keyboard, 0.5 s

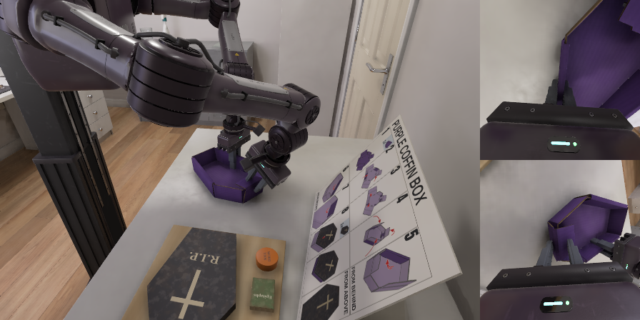R 31 466 617, -33 87 37, -58 -49 65, 28. L -26 505 772, -1 100 -1, -60 -1 -80, 9. Base. Camera 1320, -1 54 84, 100 2 0

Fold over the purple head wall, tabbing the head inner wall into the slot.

R> a8 f7 w9 k19 l17 x1 L> x9
